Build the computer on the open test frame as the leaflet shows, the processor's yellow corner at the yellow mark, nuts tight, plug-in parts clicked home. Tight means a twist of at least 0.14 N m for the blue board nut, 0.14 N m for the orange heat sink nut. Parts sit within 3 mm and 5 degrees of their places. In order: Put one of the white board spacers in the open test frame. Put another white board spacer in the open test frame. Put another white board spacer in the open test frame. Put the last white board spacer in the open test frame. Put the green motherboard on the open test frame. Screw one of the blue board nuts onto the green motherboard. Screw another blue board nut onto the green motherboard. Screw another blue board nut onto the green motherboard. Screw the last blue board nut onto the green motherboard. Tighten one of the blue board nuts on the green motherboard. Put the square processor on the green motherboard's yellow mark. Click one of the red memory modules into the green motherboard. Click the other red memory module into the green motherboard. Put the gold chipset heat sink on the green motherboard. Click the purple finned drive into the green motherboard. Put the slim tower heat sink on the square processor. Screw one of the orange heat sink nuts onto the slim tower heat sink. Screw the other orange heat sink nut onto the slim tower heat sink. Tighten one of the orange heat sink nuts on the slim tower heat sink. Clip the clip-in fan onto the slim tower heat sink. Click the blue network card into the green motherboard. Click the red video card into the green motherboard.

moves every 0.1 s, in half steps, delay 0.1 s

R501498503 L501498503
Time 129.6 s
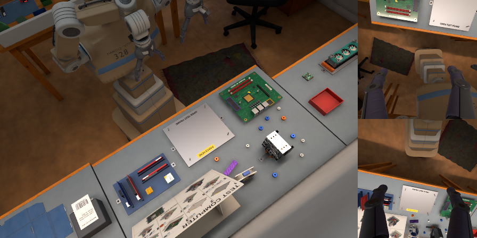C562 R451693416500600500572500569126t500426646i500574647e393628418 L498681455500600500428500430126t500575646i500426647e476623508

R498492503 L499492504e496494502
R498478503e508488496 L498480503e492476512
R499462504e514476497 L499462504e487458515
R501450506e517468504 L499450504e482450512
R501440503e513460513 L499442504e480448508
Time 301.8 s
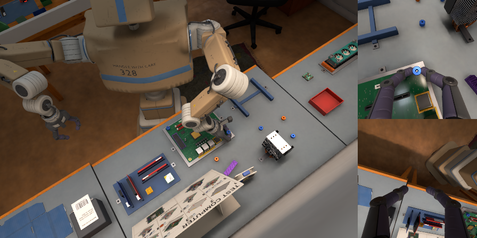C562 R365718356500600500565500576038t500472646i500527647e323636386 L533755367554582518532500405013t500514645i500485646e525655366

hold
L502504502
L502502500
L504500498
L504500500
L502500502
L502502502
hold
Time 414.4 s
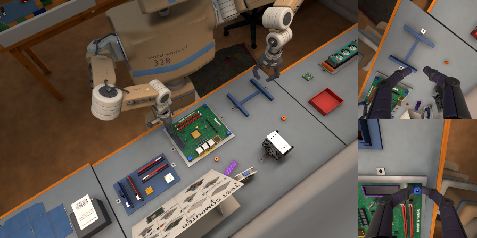C562 R462755375499600500448500586011t500486646i500514646e426654352 L573718415500600500593500463025t500521646i500480646e597635462

R497496501500516500500
R497496501498516499500
R497496501499514497500
R497498501500496500500
hold
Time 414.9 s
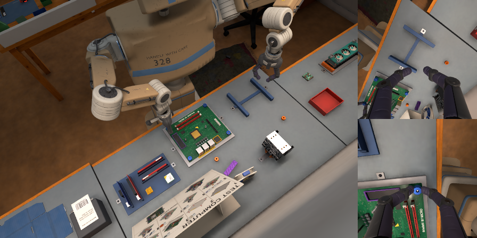C562 R462755375500600500459500591012t500486646i500514646e425655352 L573718415500600500593500463025t500521646i500480646e597635462

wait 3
Rt500523488i500467481
Rt500506498i500491497
Rt500499500i500501500
Rt500497500i500503500
Rt500496500i500504500
hold
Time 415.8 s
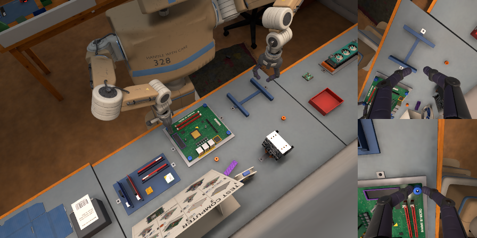C562 R462755375499600500455500589017t500483646i500516647e426655352 L573718415500600500593500463025t500521646i500480646e597635462

hold
Rt500499500i500502500
Rt500499500
hold
R497494501
R497484501
R497474501
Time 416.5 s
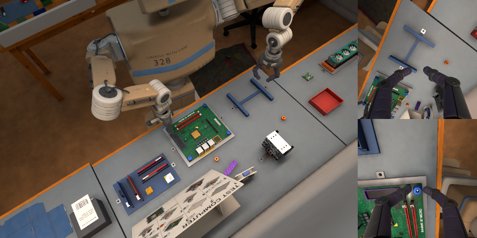C562 R462755375499600500455500590024t500480646i500520647e425654352 L573718415500600500593500463025t500521646i500480646e597635462

R497466501
R497464501
R497470501
R497482501
R499490502
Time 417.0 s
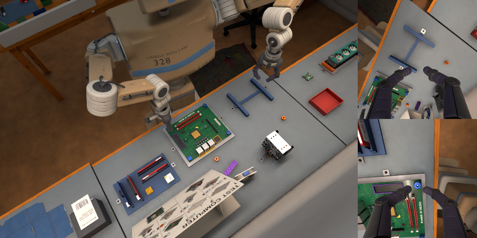C562 R462748375499600500455500590024t500479646i500520647e423649353 L573718415500600500593500463025t500521646i500480646e597635462

hold
hold
hold
Rt500495502i500505502
Rt500480505i500519504
Rt500464504i500538503
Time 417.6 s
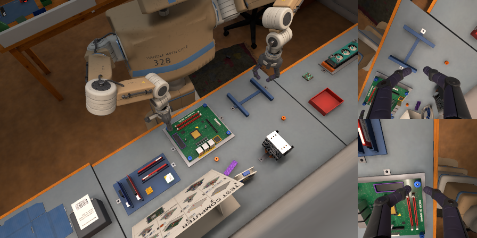C562 R462747375499600500455500590030t500477647i500523648e423648353 L573718415500600500593500463025t500521646i500480646e597635462

Rt500458499i500546499
Rt500466495i500536496
Rt500480495
hold
hold
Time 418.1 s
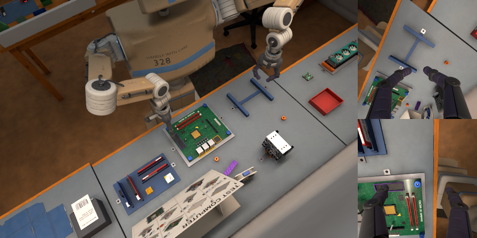C562 R462747375499600500455500590126t500427646i500572648e423648353 L573718415500600500593500463025t500521646i500480646e597635462

hold
R498494495500494500500t500502500i500498499
R497488488500484500500t500513500i500489499
R498484473500472500500t500513500
R500484459501462498500t500511500i500489500
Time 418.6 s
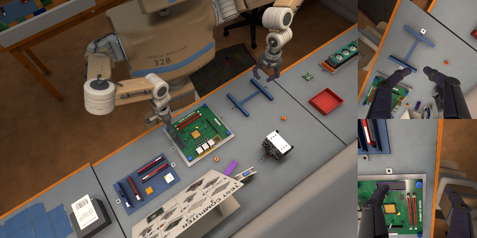C562 R462745373499600500448500586116t500433646i500566647e422647353 L573718415500600500593500463025t500521646i500480646e597635462

R500488448501454498500t500507500i500488500
R499494441500450500500t500505500i500488500e485492500
R499498441500450500500t500505500i500488500e491494501
R500500439498450499500t500506500i500488498e494498499
R501502437498450499500t500507500i500488493
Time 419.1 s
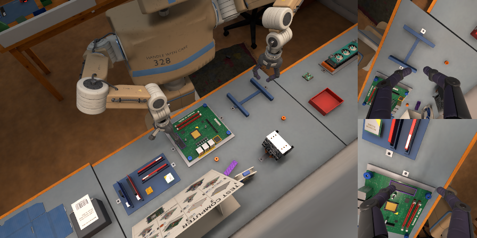C562 R463744359499600501418499557088t500445646i500549646e417645353 L573718415500600500593500463025t500521646i500480646e597635462

R500504439498450499500t500508500i500487488
R500506439499448497500t500508499i500490487
R500506439501448498500t500508495i500496493
R500504439498450499500t500508492i500498495e510512498
R500504439498448499500t500509490e510518496
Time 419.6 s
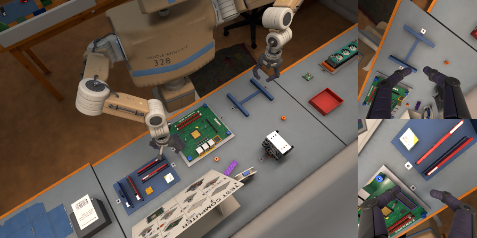C562 R463746342500600501401500514059t500458643i500533633e417646352 L573718415500600500593500463025t500521646i500480646e597635462

R499506441498448499500t500505493e511526494
R502508440498448499500t500503495e514534493
R501510442498450499500t500502496e521532496
R499514441500450500500t500503495e529530499
R500518448500452500500t500505500i500492497e531540498
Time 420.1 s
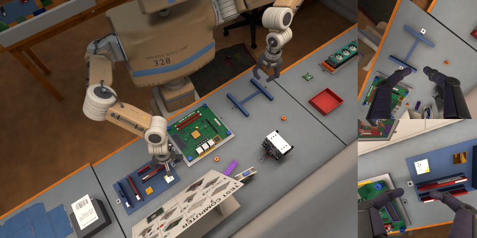C562 R464749325500600501405500468050t500466633i500532631e421653351 L573718415500600500593500463025t500521646i500480646e597635462

R501520457498456499500t500499502i500499500e529540499
R499520471498466499500t500501500i500498500e525530502
R498514484498478499500t500499497i500504501
R498506495498488499500
hold
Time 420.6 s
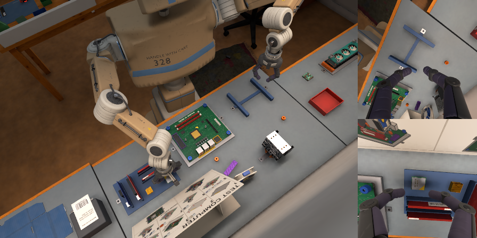C562 R465754317500600501419501441046t500468631i500530630e427660351 L573718415500600500593500463025t500521646i500480646e597635462

hold
hold
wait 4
R496498505
hold
hold
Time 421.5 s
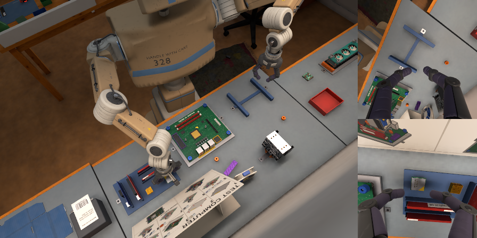C562 R464754317500600500420500440048t500467630i500532630e427660351 L573718415500600500593500463025t500521646i500480646e597635462

hold
R497508501500504500500
R496520498500508500500
R496530498500508500500
R496534498500508500500
R497528501
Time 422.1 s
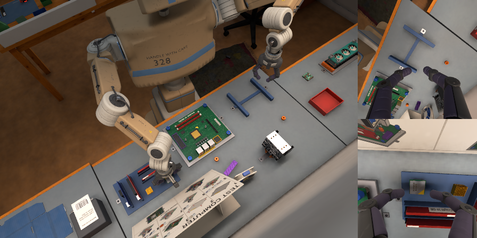C562 R464759316500600500417500444048t500467630i500532630e428663351 L573718415500600500593500463025t500521646i500480646e597635462

R499516502
hold
hold
hold
R497492503
R497484503
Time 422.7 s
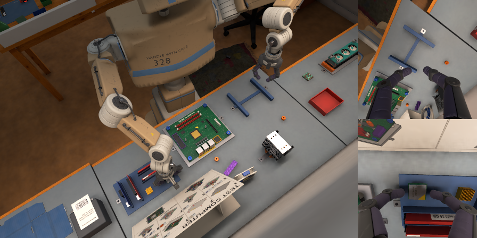C562 R464762316500600500416500445048t500467630i500532630e429667351 L573718415500600500593500463025t500521646i500480646e597635462

R497470503
R497460503
R497462503
R497472503
R497484503
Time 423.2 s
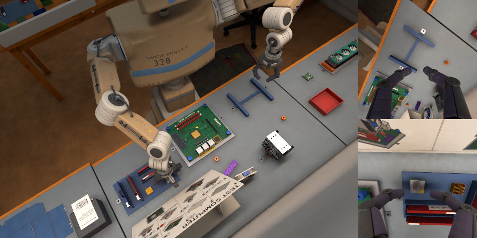C562 R464755316500600500416500445048t500467630i500532630e427662351 L573718415500600500593500463025t500521646i500480646e597635462

hold
hold
hold
hold
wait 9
R497508501
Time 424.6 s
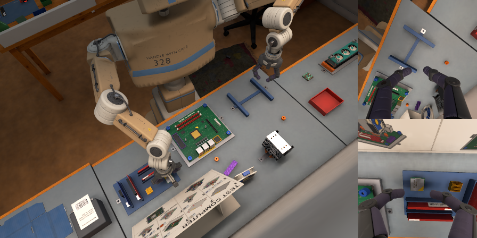C562 R464754316500600500416500445048t500467630i500532630e427661351 L573718415500600500593500463025t500521646i500480646e597635462

R497520501
R497530501
R497534501
R497530501
R497516501
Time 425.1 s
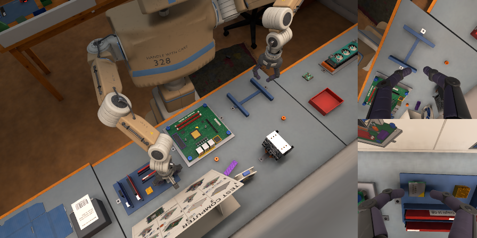C562 R464761316500600501416500445048t500467630i500532630e429665351 L573718415500600500593500463025t500521646i500480646e597635462

R497506503
hold
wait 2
Rt500505500i500495500
hold
hold
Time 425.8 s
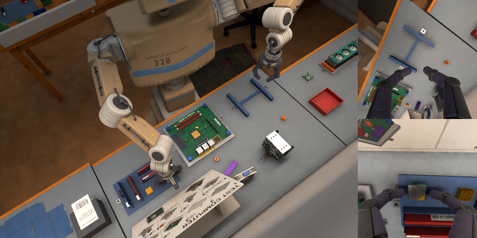C562 R464763316500600500416500445047t500468630i500531630e429667351 L573718415500600500593500463025t500521646i500480646e597635462

Rt500506500i500496500
Ri500496500
Rt500504500i500496500
Rt500502500i500496501
Rt500497500i500500501
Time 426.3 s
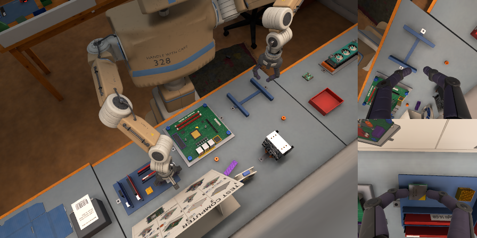C562 R464763316500600500416500445032t500476630i500524630e429667351 L573718415500600500593500463025t500521646i500480646e597635462

Rt500499499i500497499
Rt500501499i500496498
Rt500504499i500494498
hold
Rt500504499i500494499
Ri500494498
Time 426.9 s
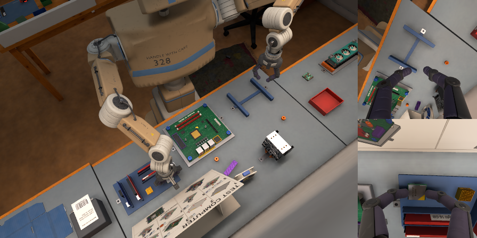C562 R464763316500600500416500445031t500475630i500523630e429667351 L573718415500600500593500463025t500521646i500480646e597635462

hold
R497496501t500504498
R497494501
R497488503
R497482503
R501474509498504499500
R508470521500514500500
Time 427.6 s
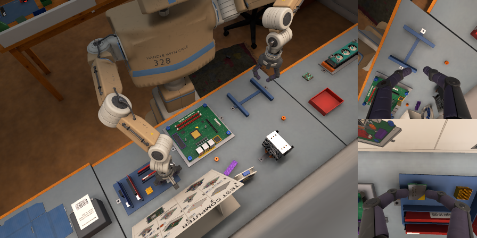C562 R464761316500600500416500445031t500475630i500522630e428666351 L573718415500600500593500463025t500521646i500480646e597635462

R521470542500532500500
R535472565500552500500
R545476582500566500500
R551478594502576501500
R555480600503580499500e528496510
